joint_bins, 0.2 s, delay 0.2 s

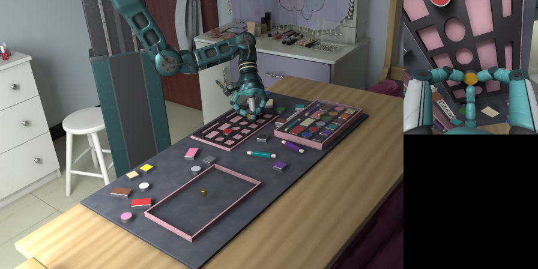R joints -90 16 84 -40 -104 -87, 149 376 25, 0 0 -100, -98 19 0, 27, tips 0 -23 136, 19 11 136, -18 11 136. Torso joints 734. Base. Camera 1492 -46 730, -87 16 -47, 23 97 -10

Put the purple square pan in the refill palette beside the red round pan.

130 128 135 127 125 121 63 128 123 129 131 130 129 124 130 128 128 128 128 128
